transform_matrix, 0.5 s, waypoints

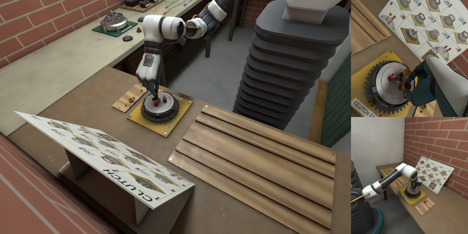R 518 -386 93, 0 0 -100, 98 21 0, 7, tips 13 31 123, 16 61 125, 7 45 63, -10 44 56, -22 42 51. Base. Camera 917 -18 558, -53 -38 -76, -52 85 -6
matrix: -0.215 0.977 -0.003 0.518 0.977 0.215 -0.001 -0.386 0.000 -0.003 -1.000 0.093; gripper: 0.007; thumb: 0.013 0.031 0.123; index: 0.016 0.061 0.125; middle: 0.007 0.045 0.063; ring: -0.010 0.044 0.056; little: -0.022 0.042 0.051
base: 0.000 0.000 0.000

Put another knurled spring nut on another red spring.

matrix: 0.717 0.697 -0.001 0.518 0.697 -0.717 -0.003 -0.386 -0.003 0.001 -1.000 0.093; gripper: 0.000; thumb: 0.017 0.040 0.121; index: 0.017 0.053 0.123; ring: -0.010 0.044 0.055
